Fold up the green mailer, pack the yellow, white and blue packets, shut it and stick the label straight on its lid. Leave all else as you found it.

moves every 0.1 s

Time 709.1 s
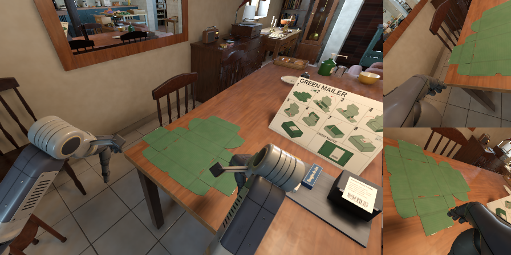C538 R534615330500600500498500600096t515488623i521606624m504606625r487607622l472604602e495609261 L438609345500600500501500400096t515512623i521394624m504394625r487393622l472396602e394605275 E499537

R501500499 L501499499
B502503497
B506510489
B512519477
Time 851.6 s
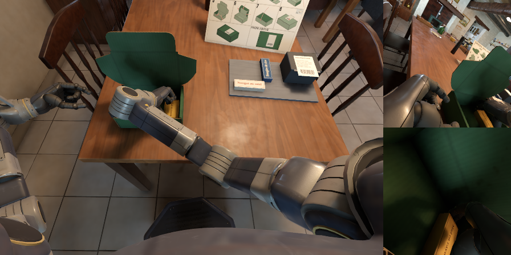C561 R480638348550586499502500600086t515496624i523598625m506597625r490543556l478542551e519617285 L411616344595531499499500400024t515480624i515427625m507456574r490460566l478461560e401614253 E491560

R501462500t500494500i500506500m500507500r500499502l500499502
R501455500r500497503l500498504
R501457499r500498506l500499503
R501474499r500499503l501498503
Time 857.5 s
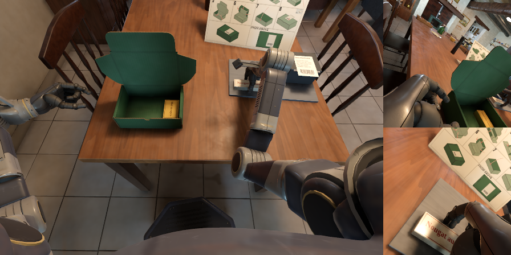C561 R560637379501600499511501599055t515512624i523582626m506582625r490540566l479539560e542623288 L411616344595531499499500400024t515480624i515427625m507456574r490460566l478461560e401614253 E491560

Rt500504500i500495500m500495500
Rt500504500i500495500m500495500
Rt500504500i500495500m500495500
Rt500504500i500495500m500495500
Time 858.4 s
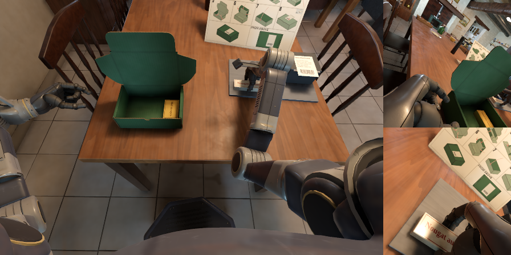C561 R560637379501600499511501599040t515519624i523573626m506573625r490540566l479539559e542623288 L411616344595531499499500400024t515480624i515427625m507456574r490460566l478461560e401614253 E491560

Rt501515497i500493498m500493498l501500497
Rr500500497
Rt501515497i499492498m500492498r500500497l501501498
Ri499492499l501501498
Rr500500497l500500498
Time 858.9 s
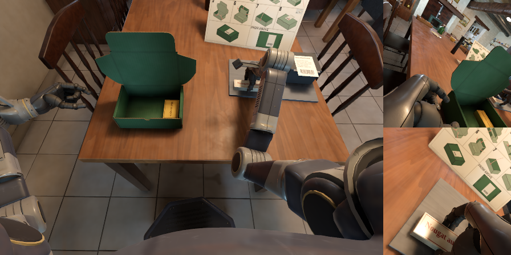C561 R560638379501600499511501599037t515520624i524572625m507572625r490540561l479540555e542623287 L411616344595531499499500400024t515480624i515427625m507456574r490460566l478461560e401614253 E491560

Rl500500498
Rr500501497l500500498
hold
Rt502515497r500501498l500501498
hold
R501488500r499501499
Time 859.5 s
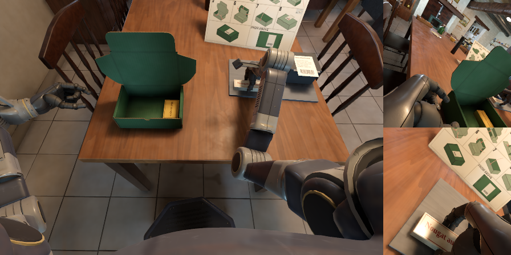C561 R560638379501600499511501599037t516520624i524572625m507572625r490541557l478541552e542623287 L411616344595531499499500400024t515480624i515427625m507456574r490460566l478461560e401614253 E491560

R501467500
R500452499e495484524
R500449498t501515497r500501499l500501499e494481527
R490460491500499501500
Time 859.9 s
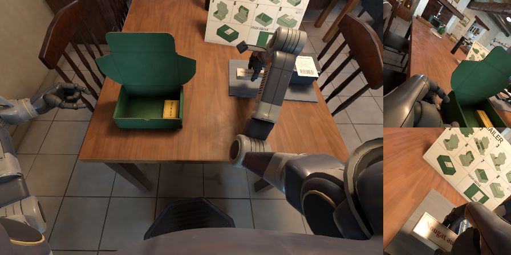C561 R560620379501600500511500599037t516520624i524572625m507572625r490542557l478541551e540617296 L411616344595531499499500400024t515480624i515427625m507456574r490460566l478461560e401614253 E491560

R476480478
R465494469500499500500
R462498466500498500500
R461498466
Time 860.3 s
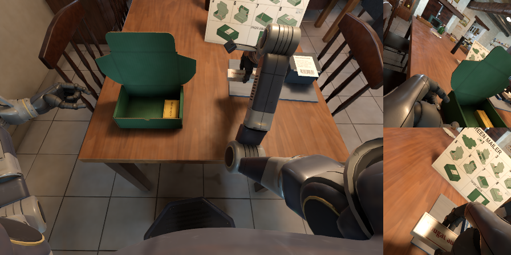C561 R548615369500600500509500600037t516520624i524572625m507572625r490542556l478542551e536620291 L411616344595531499499500400024t515480624i515427625m507456574r490460566l478461560e401614253 E491560

R461498467499498500500
R462498467499498500500
R462498466
R462498466500498500500
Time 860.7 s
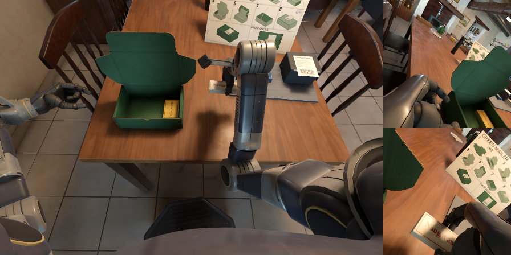C561 R529614353500600500507500600037t516520624i524572625m507572625r490542556l478542551e533624281 L411616344595531499499500400024t515480624i515427625m507456574r490460566l478461560e401614253 E491560

R462497467
R461498472499498500500
R458499481
R455500490
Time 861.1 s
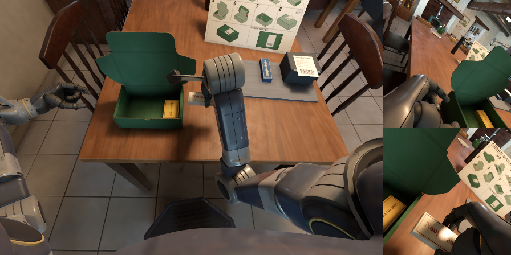C561 R513613342501600500504500600037t516520624i524572625m507572625r490542556l478542551e530625277 L411616344595531499499500400024t515480624i515427625m507456574r490460566l478461560e401614253 E491560

R452500498500499501500
R451500502
R451500503
R451500503500499500500
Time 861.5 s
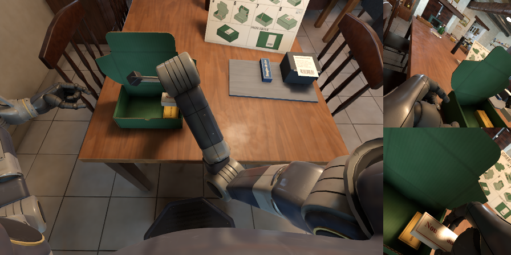C561 R488614342501600500503500600037t516520624i524572625m507572625r490542556l478542551e522621279 L411616344595531499499500400024t515480624i515427625m507456574r490460566l478461560e401614253 E491560

R451500503
R451500503
R451500502
R457505504500499501500
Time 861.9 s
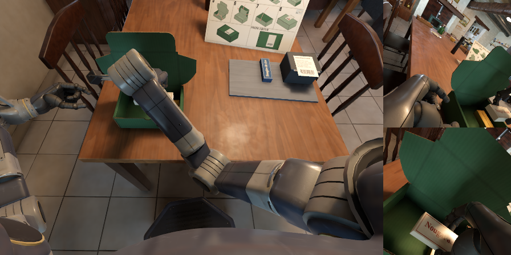C561 R466614344501600499502501600037t516520624i524572625m507572625r490542556l478542551e512614282 L411616344595531499499500400024t515480624i515427625m507456574r490460566l478461560e401614253 E491560

R467515508
R480516508
R493507504
hold
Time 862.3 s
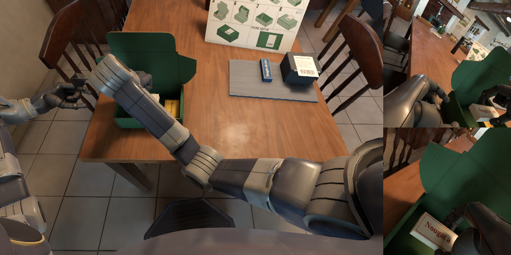C561 R456619347501600499502501600037t516520624i524572625m507572625r490542556l478542551e508611283 L412616344595531499499500400024t515480624i515427625m507456574r490460566l478461560e401614253 E491560

R502499499
hold
hold
R502516500
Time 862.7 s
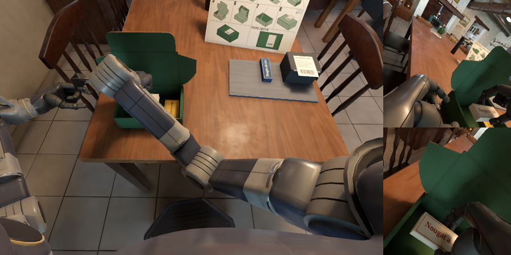C561 R456620347500600500501500600037t516520624i524572625m507572625r490542556l478542551e508612283 L411616344595531499499500400024t515480624i515427625m507456574r490460566l478461560e401615253 E491560

R502532501
R502536501
R501531501
R501525500
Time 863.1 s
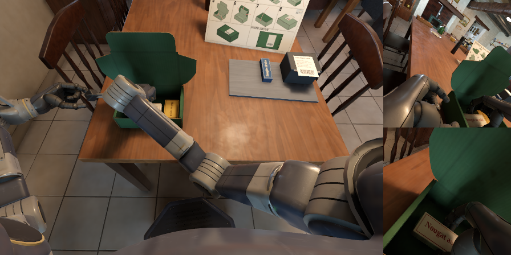C561 R456635348501600499502501600037t516520624i524572625m507572625r490542556l478542551e513616279 L411616344595531499499500400024t515480624i515427625m507456574r490460566l478461560e401614253 E491560

R501518499
R501508499
R501502499
hold
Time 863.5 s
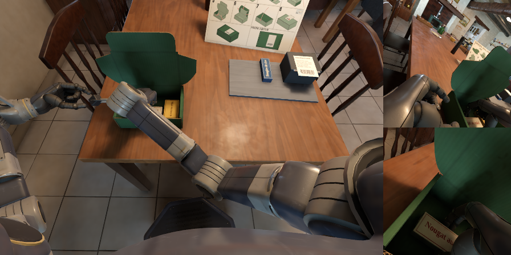C561 R456639347500600499502501600037t516520624i524572625m507572625r490542556l478542551e515618278 L411616344595531499499500400024t515480624i515427625m507456574r490460566l478461560e401614253 E491560

hold
Rt500511498i499494499m500495499
Rt500504500i500498500m500498500
R501498499t500499500i500501500m500501500
Rt500498500i500502500m500502500
Rt500497500i500503500m500503500
Rt500496500i500504500m500504500
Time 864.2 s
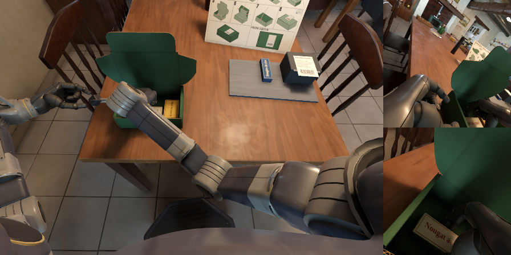C561 R456639347500600499502501600043t516517624i524575626m507574626r490542556l478542551e515618278 L411616344595531499499500400024t515480624i515427625m507456574r490460566l478461560e401614253 E491560

R501499500t500494500i500507500m500507500r500500503l500498504
Rt500496500r500499504l500499503
Rt499498500r500498507l501498506
Rr500499504l501499503
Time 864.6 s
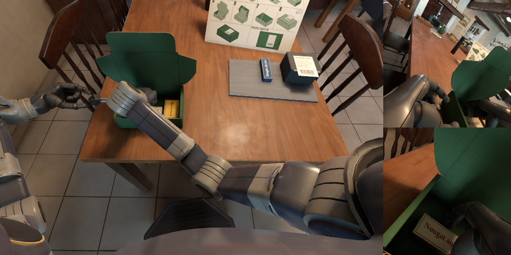C561 R456639348500600499502501600054t516512625i524581626m507581626r490541560l478540554e515618278 L411616344595531499499500400024t515480624i515427625m507456574r490460566l478461560e401614253 E491560

Rr500500504l500500503
R501499499r500500502l500500502
R501495499r500500502
R501479499r500500502
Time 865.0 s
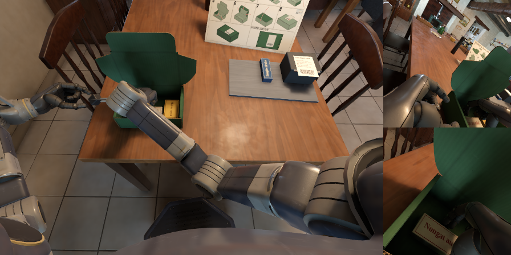C561 R456638348500600499502501600055t515512625i524581626m507581626r490541564l478540558e514618279 L411616344595531499499500400024t515480624i515427625m507456574r490460566l478461560e401614253 E491560

R501462499l501500501
R501455499r500499501
R501458499
R501474500l500500501
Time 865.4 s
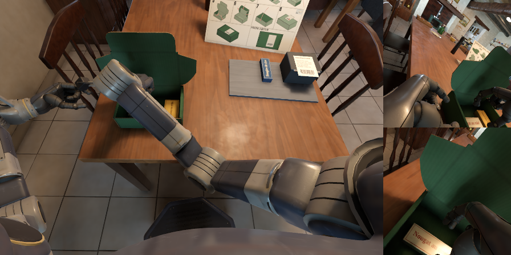C561 R456621347500600499502501600055t515512625i524581626m507581626r490540566l479539559e509612283 L411616344595531499499500400024t515480624i515427625m507456574r490460566l478461560e401614253 E491560

R501491500
hold
hold
R511490492501498500500t500498500i500502500m500502500
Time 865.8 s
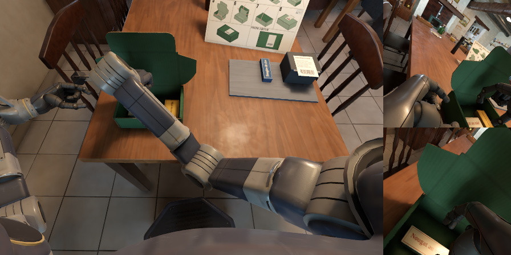C561 R456619348500600499502501600055t515512625i524581626m507581626r490540566l479539560e508611283 L411616344595531499499500400024t515480624i515427625m507456574r490460566l478461560e401614253 E491560

R524481486502496499500e506507494
R537486489502494498500
R547495493502491497500
R552499495502491497500
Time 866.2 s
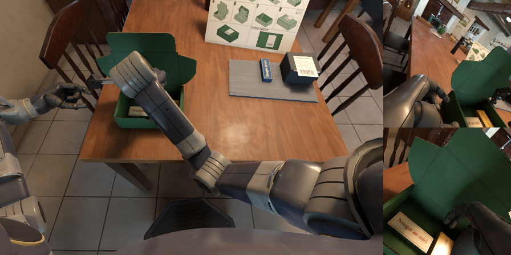C561 R471613343503600503492497600058t515510625i524583626m507583626r490540566l479539560e515617281 L411616344595531499499500400024t515480624i515427625m507456574r490460566l478461560e401615253 E491560

R552499496502491497500
R551499495502491497500
R551499495502491497500
R551499495502491497500
